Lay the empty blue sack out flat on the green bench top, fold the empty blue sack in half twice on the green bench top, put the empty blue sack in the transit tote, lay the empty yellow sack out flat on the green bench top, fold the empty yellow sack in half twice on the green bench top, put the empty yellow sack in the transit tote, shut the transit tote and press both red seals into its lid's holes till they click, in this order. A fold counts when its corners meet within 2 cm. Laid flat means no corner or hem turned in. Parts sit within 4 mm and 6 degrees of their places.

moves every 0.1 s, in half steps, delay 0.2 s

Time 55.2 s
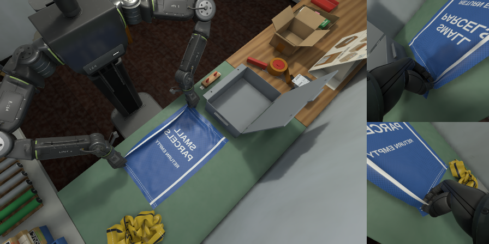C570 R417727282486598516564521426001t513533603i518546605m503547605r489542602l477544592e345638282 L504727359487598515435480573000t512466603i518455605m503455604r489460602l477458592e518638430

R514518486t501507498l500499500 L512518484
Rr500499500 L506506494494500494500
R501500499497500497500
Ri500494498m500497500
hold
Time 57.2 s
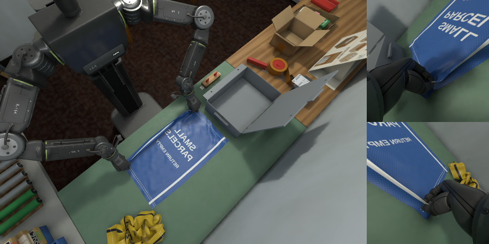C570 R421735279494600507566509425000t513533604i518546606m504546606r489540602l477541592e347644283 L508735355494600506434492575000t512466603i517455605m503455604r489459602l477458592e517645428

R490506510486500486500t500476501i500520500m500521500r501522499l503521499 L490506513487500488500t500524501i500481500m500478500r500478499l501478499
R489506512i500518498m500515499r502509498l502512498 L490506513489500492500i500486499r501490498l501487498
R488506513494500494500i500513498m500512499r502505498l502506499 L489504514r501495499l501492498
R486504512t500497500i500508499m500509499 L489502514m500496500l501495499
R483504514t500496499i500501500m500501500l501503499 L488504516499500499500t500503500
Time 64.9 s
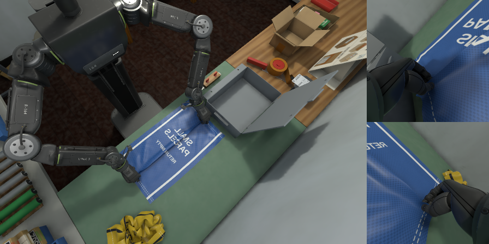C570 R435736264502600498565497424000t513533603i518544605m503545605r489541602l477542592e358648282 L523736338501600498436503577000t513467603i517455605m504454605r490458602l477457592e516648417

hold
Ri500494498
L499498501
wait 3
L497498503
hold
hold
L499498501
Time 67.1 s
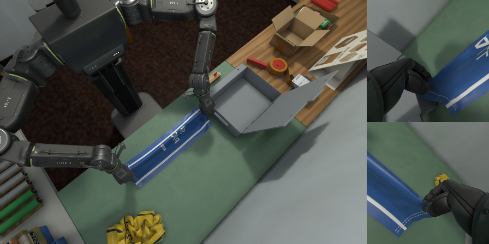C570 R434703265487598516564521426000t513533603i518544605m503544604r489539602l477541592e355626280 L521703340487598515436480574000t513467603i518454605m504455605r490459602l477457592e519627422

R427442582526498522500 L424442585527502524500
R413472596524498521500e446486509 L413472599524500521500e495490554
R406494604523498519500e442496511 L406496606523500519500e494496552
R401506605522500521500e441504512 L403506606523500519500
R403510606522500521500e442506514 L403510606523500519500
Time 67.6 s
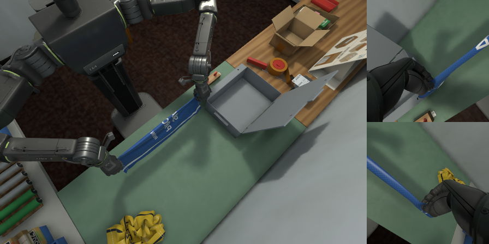C570 R424686276473591531560541432000t513533603i518544605m503544604r489539602l477541592e348618282 L510685352472591531440459568000t513467603i518454605m504455605r490459602l477457592e518618429

R401514605522500521500 L404512608523500519500
R407526602520500519500 L409528603520500519500
R417546592517500517500 L418546593517500517500
R443578562 L445580563
R474606527506500506500 L476606527504500504500e505536480
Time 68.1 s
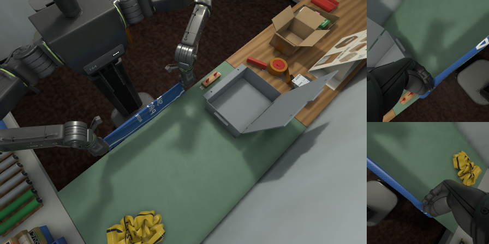C570 R405688297462582543554557438000t513533603i518544605m503544604r489539602l477541592e335619285 L491687374462582543446443561000t513467603i518455605m504455605r490459602l477457592e517620441

R511614486497500497500 L512614484497500497500e512534456
R542608454490500490500 L543606453490500490500e513528440
R564592431484500485500 L564592431486500486500e513526435
R575580419481500482500 L575580419481500482500
R579572412481500482500e575526486 L579572415480500483500
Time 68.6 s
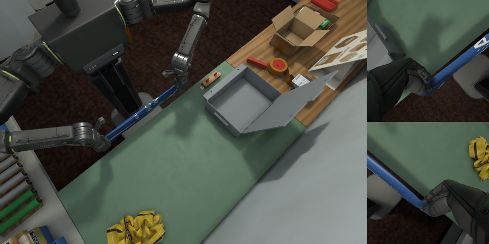C570 R401706302460579546552561440000t513533603i518544605m503544604r489539602l477541592e338626284 L487706378460579546447439559000t513467603i518455605m504455605r490459602l477457592e518627438

R580568411481500482500 L580568411478500482500
R582562409481500482500 L582562409480500483500
R580558411483500483500 L580558411483500483500
R578550414483500486500 L579550412484500485500e494528428
R576546415484500488500e576534501 L576546415486500486500
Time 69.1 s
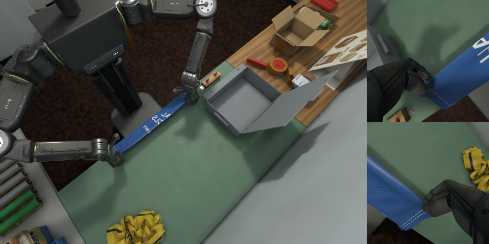C570 R416721285468587536558549435000t513533603i518544605m503544604r489539602l477541592e352632281 L503721361468588536442452566000t513467603i518455605m504455605r490459602l477457592e519632424

R575542417487500488500e579534504 L575540417487500488500
R572538422487500488500 L572536422487500488500
R553526442 L553526442
hold
hold
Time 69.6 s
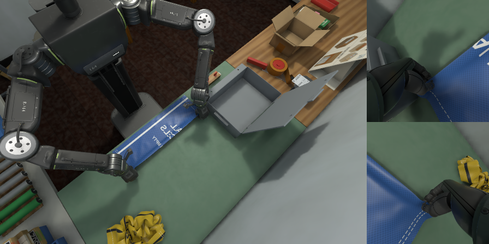C570 R431731268475592529561538431000t513533603i518544605m503544604r489539602l477541592e366639281 L518731344475593529439462570000t513467603i518455605m504455605r490459602l477457592e517638410

hold
R500498500
hold
R500500500499500499500 L500500500
hold
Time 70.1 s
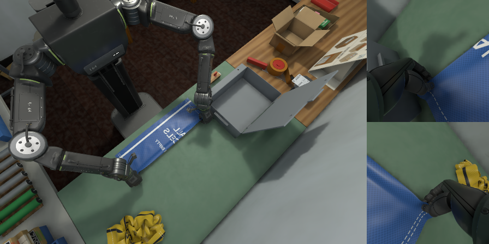C570 R435733263477594526562535430000t513533603i518544605m503544604r489539602l477541592e370641281 L521732339477594526438466571000t513467603i518455605m504455605r490459602l477457592e516640407

hold
hold
R499496501t501505498i499497498m500501500r500502500l499502500 L499498501t500496498i500503499m500500499r499498500l500498500
R500496500t500496500i500506500m500509501r500509501l498511502 L500498500t500505501i500494501m499493501r499490501l499492501
R501494499t500485501i500515500m500514501r498524502l499521501 L501496499t499515501i500484501m500489500r500481501l499482501
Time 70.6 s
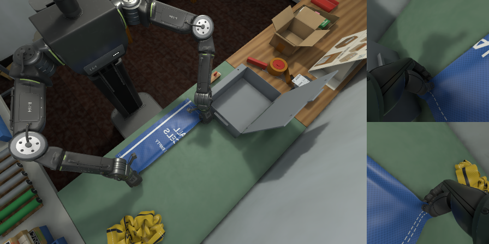C570 R435733263477594526562534430000t513533603i518544605m503544604r489539602l477541592e370641281 L522733339477594526438466571000t513467603i518455605m504455605r490459602l477457592e516640407

R501492499t500481502i500518501m500516501r499522500l500520500 L501494499t499519502i500482501m500486501r500480500l500483500
R501478499497502497500t500484501i500516500m500512500r501516499 L501480499497500497500i500486500m500488500r501486499l501487499
R500460500493502493500m500509500r502507498l501507499 L500462497491500494500t500508500m500491500r500492499l501493499
R499430504486500486500l501505499 L489432495483500486500l501494499
R493408513478496479500i500501500 L472410492476502479500
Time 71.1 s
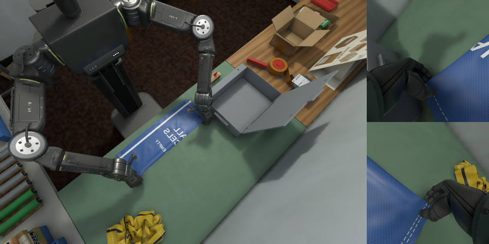C570 R436732263478594525562534430031t513517605i518561606m503560605r488562603l476562593e369640281 L522732339478594526438466571032t512483605i518438606m504441605r489438602l476439593e516640407

R484416529474490475500r500501500 L436414486473510476500
R474436544473484474500e419474500 L402434478470516476500
R467462554475480474500 L376458473471520478500
R467476557478478476500 L369476471473522479500e495516479
R474486544486484483500 L401486479480516486500e495516479
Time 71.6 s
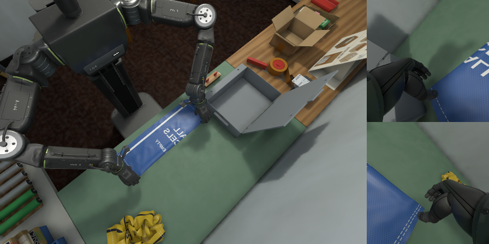C570 R435718265489599511568515428038t513514604i518565605m503565605r490565602l477567592e357633280 L515718336490599512438485577038t513486604i518435605m504436605r489435602l477433592e518634414

hold
R493498513497496494500 L476498496
hold
hold
hold
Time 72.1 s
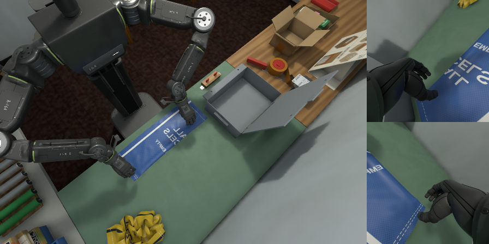C570 R430715272500600500576500435039t513514604i518565605m503565605r490565602l477567592e347634282 L498715332500600500445500583038t513486604i518435605m504436605r489435602l477433592e517637412

hold
hold
hold
R500496503
hold
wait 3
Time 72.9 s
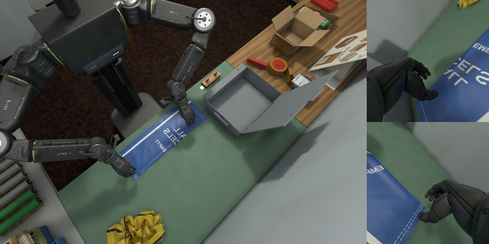C570 R431715272500600500576500435039t513514604i518565605m503565605r490565602l477567592e347634282 L498715332500600500445500583038t513486604i518435605m504436605r489435602l477433592e517637412

B504497501
B513489503
B525480505
R498504493 B532475506
B531476505
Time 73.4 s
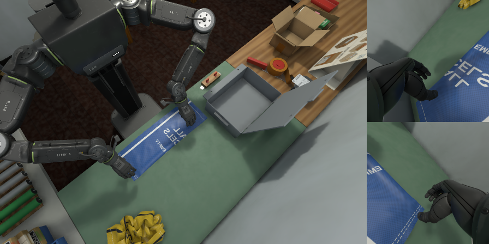C570 R431714271500600499576499435039t513514604i518565605m503565605r490565602l477567592e347634279 L498715331500600499445501583038t513486604i518435605m504436605r489435602l477433592e517637409

B521483504
hold
hold
hold
hold
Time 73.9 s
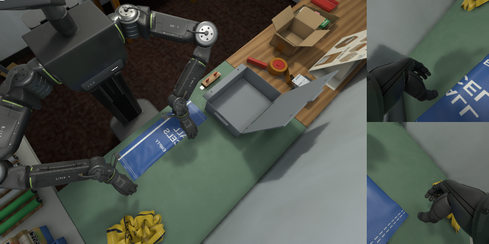C570 R434716254500600500577500436039t513514604i518565605m503565605r490565602l477567592e349634263 L500715315500600500443500582038t513486604i518435605m504436605r489435602l477433592e518637396

hold
R500506492
hold
hold
hold
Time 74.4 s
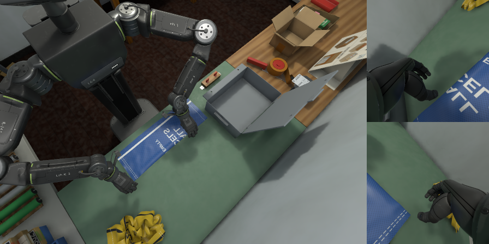C570 R434715255500600500577500436039t513514604i518565605m503565605r490565602l477567592e350634263 L500715316500600500443500582038t513486604i518435605m504436605r489435602l477433592e518637397

hold
hold
hold
hold
hold
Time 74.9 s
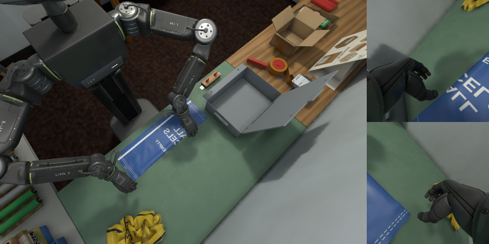C570 R434715256500600500577500436039t513514604i518565605m503565605r490565602l477567592e350634263 L500715316500600500443500582038t513486604i518435605m504436605r489435602l477433592e518637397

Re492518503
Re482538507
Re475554512
Re471564516
Re472562517
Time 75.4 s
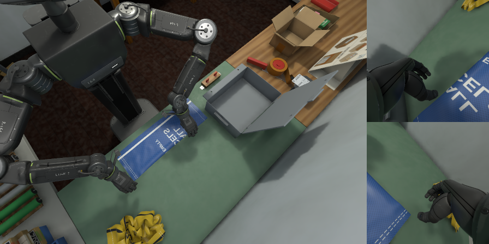C570 R434715256500600500577500436039t513514604i518565605m503565605r490565602l477567592e348636264 L500715317500600500443500582038t513486604i518435605m504436605r489435602l477433592e518637397

Re475564520
Re479564522
Re482564524
Re486552520
hold
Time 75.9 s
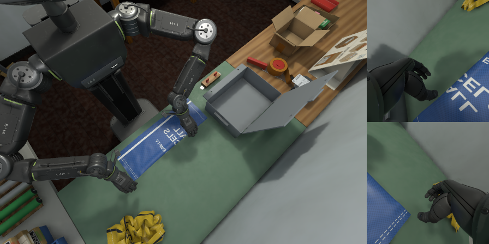C570 R434715256500600500577500436039t513514604i518565605m503565605r490565602l477567592e343648267 L500715316500600500443500582038t513486604i518435605m504436605r489435602l477433592e518637397

hold
hold
hold
hold
R493500516500486500500 L477500486500514500500
R489500528500472500500 L456502471500530500500
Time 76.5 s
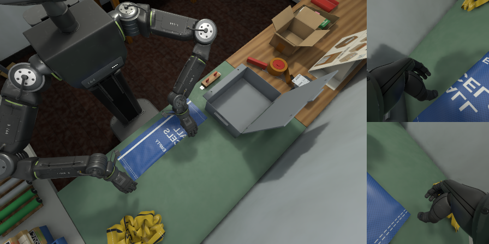C570 R434715256500600500577500436039t513514604i518565605m503565605r490565602l477567592e341655270 L500715316500600500443500582038t513486604i518435605m504436605r489435602l477433592e518637397

R484502540500460500500 L437502456500542500500
R481502543500456500500 L430502452500546500500e488496444
R480504544500454500500 L428502450500548500500e485494438
R480502544500454500500 L428504450500548500500e485492441
R481504546500452500500 L428504450500548500500e480494437
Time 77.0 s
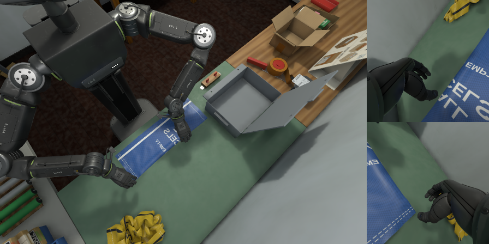C570 R432715261500600500587500451039t513514604i518565605m503565605r490565602l477567592e338653270 L492716311500600500459500591038t513486604i518435605m504436605r489435602l477433592e517637391

R481502546501454499500 L428502450497548500500e479492438
R482504547501454499500 L428502450499548501500
R481502546501454499500 L428502450499548501500
R481504546500454500500 L428502450500548500500
R481502546500452500500 L428502450497548500500
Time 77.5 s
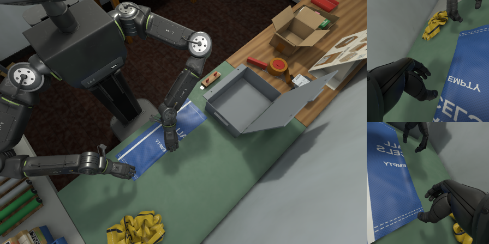C570 R428716270500600500599500484039t513514604i518565605m503565605r490565602l477567592e334650271 L477717300500600500494500600038t513486604i518435605m504436605r489435602l477433592e513635379

R481504546500454500500 L428502450497548500500e456474424
R481502546500454500500 L430502452499548501500
R482502547500454500500 L430502452500548500500e442468416
R482504547500452500500e503498497 L430502452500546500500e433472419
R482504547500452500500e506500497 L430502452500546500500e429480423
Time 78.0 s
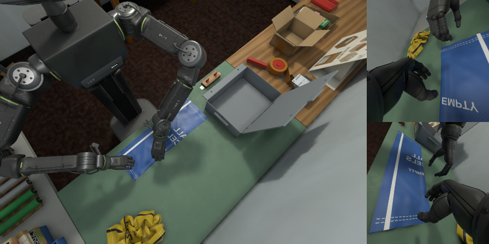C570 R424717279500600500599500516039t513514604i518565605m503565605r490565602l477567592e332647271 L462718290500600500527500596038t513486604i518435605m504436605r489435602l477433592e505631364

R482504547500454500500 L430500449497546500500e442508442
R482502547500454500500 L428502448497548500500e458556463
R482502547501454501500 L427502449497548500500e470590482
R482504547501454501500 L428502453499548501500e464600482
R484502543501456501500 L433502457499546501500e453588477
